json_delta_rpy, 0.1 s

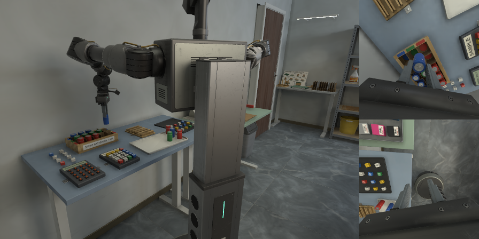R 403 -399 219, 0 1 -100, -78 -63 0, 42. L 596 333 175, 0 -1 -100, -93 36 0, 32. Base. Camera -767 511 545, 85 -43 -30, -45 -89 1

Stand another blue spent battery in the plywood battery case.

{"left": {"position": {"x": 12.7, "y": 17.2, "z": -3.1}, "rotation": {"roll": 0.0, "pitch": -0.1, "yaw": -0.2}, "grip": 0.18}}
